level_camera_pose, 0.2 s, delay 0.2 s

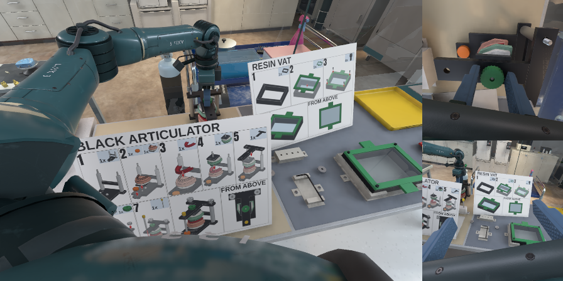R 376 143 -15, -24 18 95, 89 -35 29, 110. L -14 421 581, 0 100 -1, -2 1 100, 37. Base. Head 33 47. Camera 1407, 0 74 68, 100 0 0
R594536246476518595589465529110 L497605395500600499498501600037 B500500500 E500500

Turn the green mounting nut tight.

L497606395500600499499501600025 E499500
